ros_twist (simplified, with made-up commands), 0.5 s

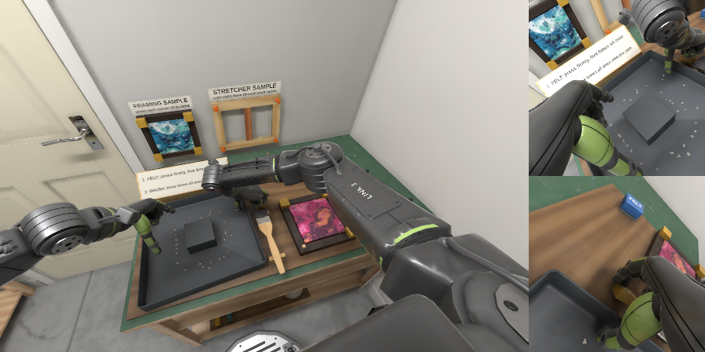R 537 -140 835, 0 0 -100, 10 -100 1, 72, tips 15 4 124, 24 89 125, 7 92 125, -10 40 66, -22 39 60. L 446 120 961, -10 -28 -95, -94 33 0, 71, tips 16 12 123, 15 -106 124, 6 -44 74, -10 -40 67, -21 -39 60. Base. Camera 99 -28 1427, 66 -25 -71, -35 -94 0

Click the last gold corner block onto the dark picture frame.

right_twist: {linear: {x: -0.005, y: 0.021, z: 0.003}, angular: {x: 0.00, y: 0.00, z: 0.00}}
right_gripper: {position: 0.067}
right_thumb: {thumb_x: 0.000, thumb_y: 0.000, thumb_z: 0.000}
right_index: {index_x: 0.000, index_y: 0.000, index_z: 0.000}
right_middle: {middle_x: 0.000, middle_y: -0.004, middle_z: 0.000}
right_ring: {ring_x: 0.000, ring_y: 0.000, ring_z: 0.000}
right_little: {little_x: 0.000, little_y: 0.000, little_z: 0.000}
left_twist: {linear: {x: 0.000, y: 0.000, z: 0.000}, angular: {x: 0.00, y: 0.00, z: 0.00}}
left_gripper: {position: 0.071}
left_thumb: {thumb_x: 0.000, thumb_y: 0.000, thumb_z: 0.000}
left_index: {index_x: 0.000, index_y: 0.000, index_z: 0.000}
left_middle: {middle_x: 0.000, middle_y: 0.000, middle_z: 0.000}
left_ring: {ring_x: 0.000, ring_y: 0.000, ring_z: 0.000}
left_little: {little_x: 0.000, little_y: 0.000, little_z: 0.000}
cmd_vel: {linear: {x: 0.000, y: 0.000}, angular: {z: 0.000}}
